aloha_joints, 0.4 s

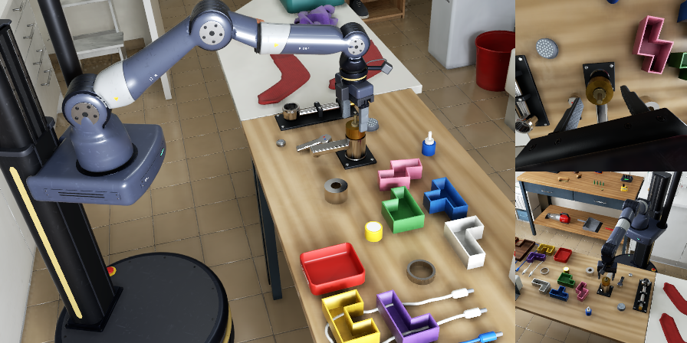R joints -15 69 30 -1 80 160, 698 173 926, 2 -1 -100, 58 -81 1, 72. Torso joints 519. Camera 778 -1106 1750, -22 77 -60, 98 19 -10
[-0.268, 1.203, 0.526, -0.010, 1.397, 2.792, 0.65, 0.519]

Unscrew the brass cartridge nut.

[-0.269, 1.253, 0.512, -0.001, 1.370, 2.835, 0.65, 0.519]
